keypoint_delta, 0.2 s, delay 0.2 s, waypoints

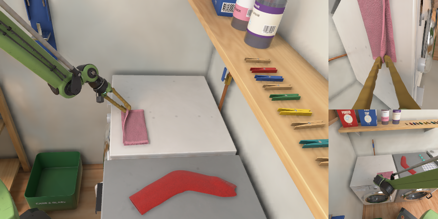R -103 804 949, 63 77 12, -75 64 -15, 6. Camera 1690, 6 64 77, 100 -10 0

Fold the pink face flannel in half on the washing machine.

R496496501507494499493506497
